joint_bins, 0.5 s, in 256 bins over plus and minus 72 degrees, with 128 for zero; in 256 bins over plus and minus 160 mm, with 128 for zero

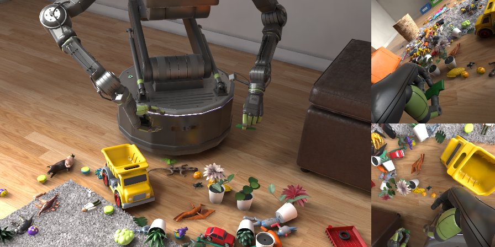R joints 34 52 -72 89 99 -39 92, 394 -143 307, -4 97 -24, 20 -23 -95, 23, tips 15 20 125, 15 73 126, 6 44 75, -10 40 66, -21 39 60. L joints -11 40 -35 94 17 -16 19, 329 203 190, 11 -14 -98, -90 40 -15, 11, tips 17 -28 107, 18 -64 108, 6 -45 63, -10 -43 56, -22 -42 50. Torso joints 9. Camera 1688 -386 1119, -82 21 -53, 23 97 3

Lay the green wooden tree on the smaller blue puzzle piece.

134 124 122 133 112 126 151 62 128 128 128 128 128 128 128 128 128 128 128 128 128 128 128 142 112 119 133 125 117 123 0 128 128 128 128 128 128 128 128 128 128 128 128 128 128 128 128
